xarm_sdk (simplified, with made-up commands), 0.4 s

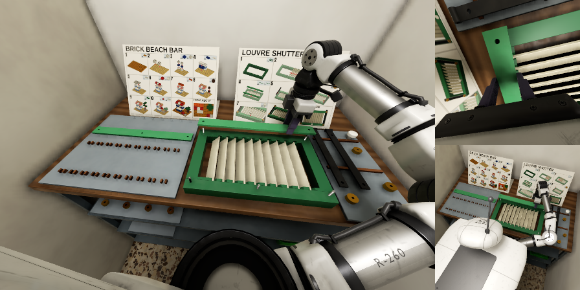R 711 -137 906, -1 2 -100, -99 -12 0, 39. Base. Camera 249 18 1240, 68 16 -72, 22 -97 0
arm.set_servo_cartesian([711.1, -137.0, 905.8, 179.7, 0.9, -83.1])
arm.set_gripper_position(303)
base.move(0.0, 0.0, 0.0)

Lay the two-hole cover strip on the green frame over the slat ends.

arm.set_servo_cartesian([708.0, -137.5, 904.6, 179.7, 1.6, -83.1])
arm.set_gripper_position(225)
base.move(0.1, 0.0, 0.0)
